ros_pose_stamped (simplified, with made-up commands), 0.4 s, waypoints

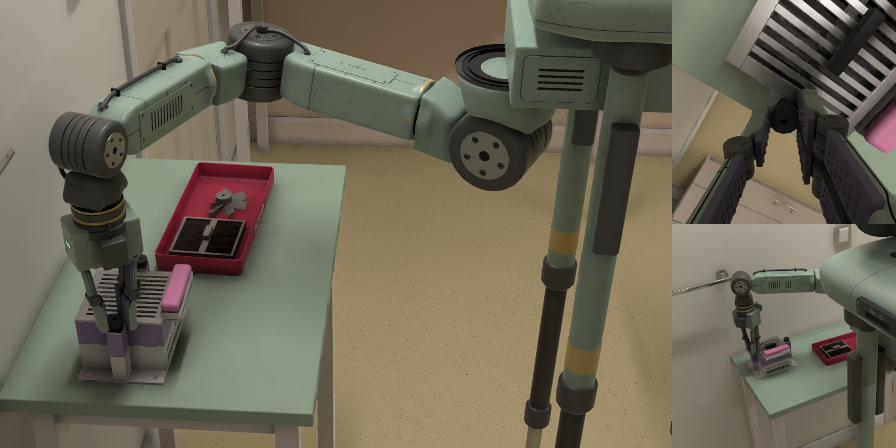R 711 211 840, 0 0 -100, -82 -57 0, 20. Base. Camera 328 1284 1690, 8 -84 -54, -100 -9 0
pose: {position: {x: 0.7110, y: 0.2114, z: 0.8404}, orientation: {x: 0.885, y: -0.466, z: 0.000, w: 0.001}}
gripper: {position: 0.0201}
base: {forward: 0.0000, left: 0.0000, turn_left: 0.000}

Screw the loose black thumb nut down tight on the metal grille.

pose: {position: {x: 0.7118, y: 0.2104, z: 0.8403}, orientation: {x: 0.566, y: -0.824, z: -0.001, w: 0.001}}
gripper: {position: 0.0003}
base: {forward: -0.0001, left: 0.0000, turn_left: 0.000}
